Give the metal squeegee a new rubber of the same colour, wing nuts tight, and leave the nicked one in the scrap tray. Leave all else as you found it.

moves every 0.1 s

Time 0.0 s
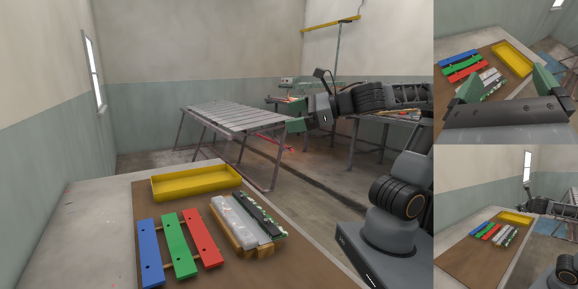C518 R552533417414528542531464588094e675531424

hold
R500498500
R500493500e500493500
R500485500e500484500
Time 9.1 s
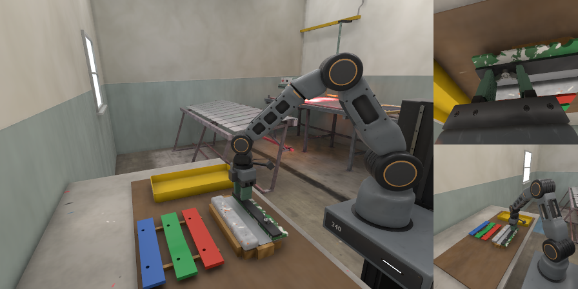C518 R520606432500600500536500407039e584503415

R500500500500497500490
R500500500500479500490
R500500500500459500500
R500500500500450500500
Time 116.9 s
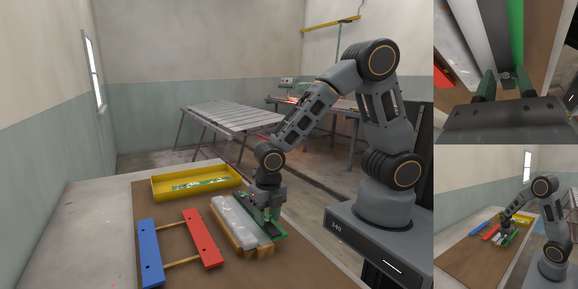C518 R534606395500600500593500537040e594497401

R500500500500500500490
R500500500500503500490
R500500500500520500490
R500500500500538500500
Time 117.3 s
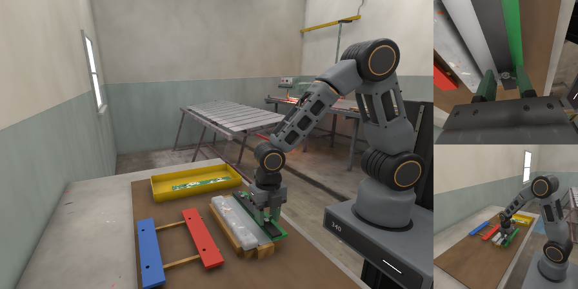C518 R534606395500600500595500532039e594497401

R500500500500545500500
R500500500500546500500
R500500500500547500500
R500500500500547500500
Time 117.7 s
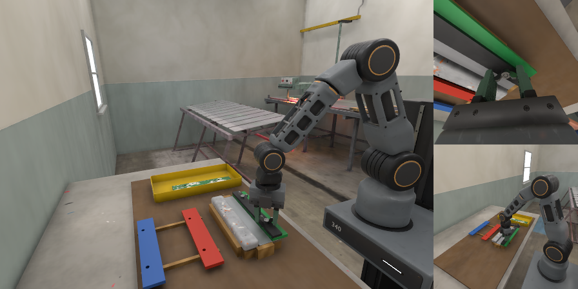C518 R534606395500600500590500457039e594497401

R500500500500547500500
R500500500500547500500
R501500500501547500500
R501500500501546500500
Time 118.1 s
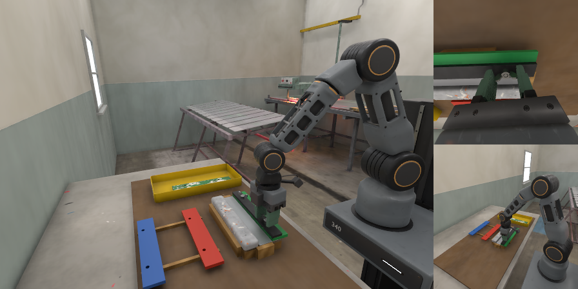C518 R534606395500600500540500409039e594497401

R501500500501546500500
R501500500501547500500
R501500500501547500500
R500500500501547500500
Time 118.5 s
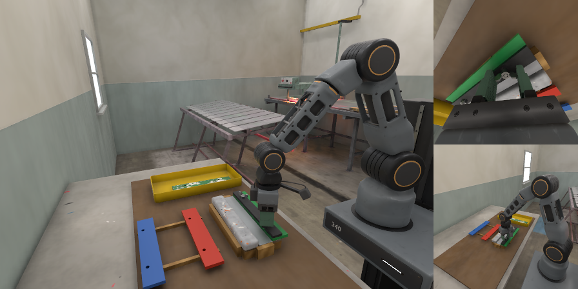C518 R534606395500600500481500402039e595497401

R500500500500548500500
R500500499500545500500
R500500499500529500500
R500500499500512500500
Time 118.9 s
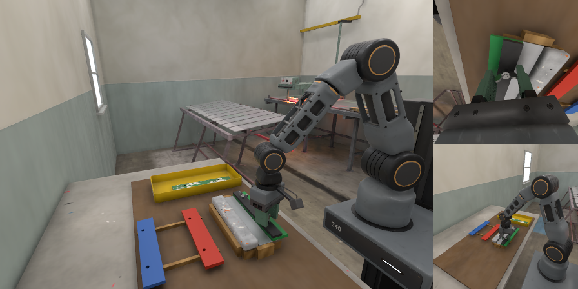C518 R534606395500600500426500432040e594497401

hold
hold
R500500500500503500512
hold
hold
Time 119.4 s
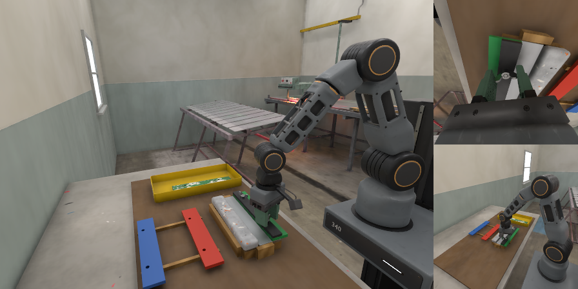C518 R534606395500600500424500436042e595497401

hold
hold
hold
R500497500
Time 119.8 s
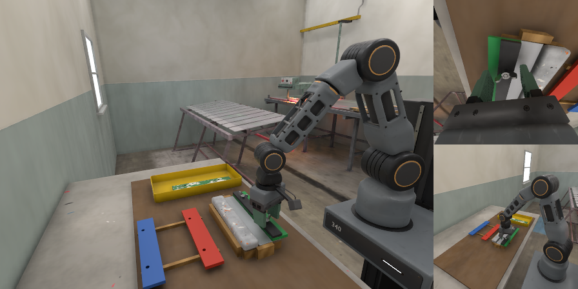C518 R534606395500600500422500437051e595497401

R500492500
R500485500500500501500
R501477500500500503500
R503470500499500506519
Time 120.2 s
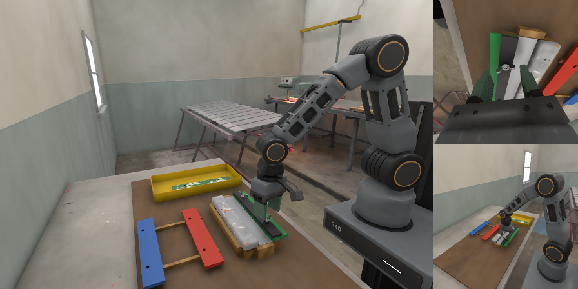C518 R534598395496600500422497437051e600495401

R505467500499500511500
R506467501499500514500
R506467501498500516500
R506468501498500516500
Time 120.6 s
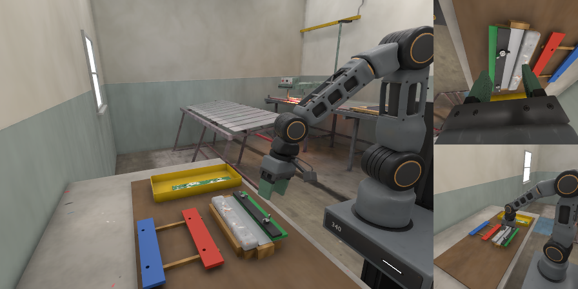C518 R537583396475597498425479437062e619491403

R506469501499500515500
R505475500499500513500
R503483500499500509500
R502491500500500505500
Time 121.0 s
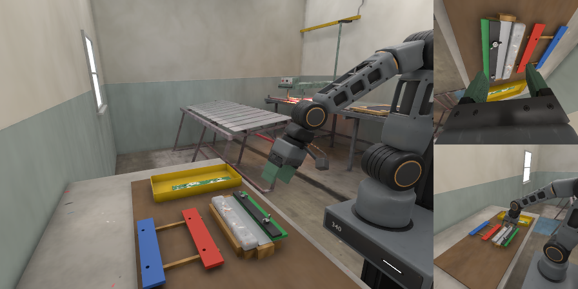C518 R539573396459591496430466438070e635492405

hold
R500499500
hold
hold
